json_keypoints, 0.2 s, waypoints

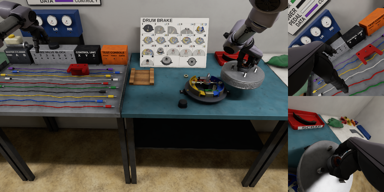R 241 -678 158, 0 0 -100, 42 -91 1, 40, tips 12 19 124, 23 73 125, 5 75 125, -12 42 56, -28 40 51. L 334 329 221, 0 0 -100, -100 0 0, 96, tips 15 12 123, 26 -105 124, 5 -106 125, -16 -106 122, -40 -102 103. Base. Camera -586 -227 635, 78 3 -63, 3 -100 -1
{"right": {"points": [240.2, -677.1, 278.1, 227.9, -650.7, 157.9, 253.1, -704.7, 158.2], "thumb": [12.3, 19.0, 124.2], "index": [22.8, 72.6, 125.1], "middle": [5.0, 74.7, 125.3], "ring": [-11.7, 42.3, 56.0], "little": [-27.6, 39.6, 51.2]}, "left": {"points": [334.3, 329.3, 340.7, 276.2, 329.4, 220.7, 392.2, 329.4, 220.7], "thumb": [15.0, 12.0, 123.1], "index": [25.9, -105.4, 124.4], "middle": [5.0, -106.2, 125.3], "ring": [-16.1, -106.3, 121.7], "little": [-39.7, -102.0, 103.2]}, "base": [0.0, 0.0, 0.000]}

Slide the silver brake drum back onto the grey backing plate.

{"right": {"points": [241.8, -647.3, 306.1, 234.5, -625.3, 186.2, 249.4, -667.5, 185.9], "thumb": [23.3, 77.8, 90.0], "index": [19.8, 40.6, 113.0], "middle": [5.0, 42.5, 109.9], "ring": [-11.7, 43.0, 56.0], "little": [-27.6, 40.3, 51.2]}, "left": {"points": [334.5, 327.7, 340.6, 276.6, 327.7, 220.6, 392.6, 327.7, 220.6]}, "base": [0.1, 0.1, 0.000]}
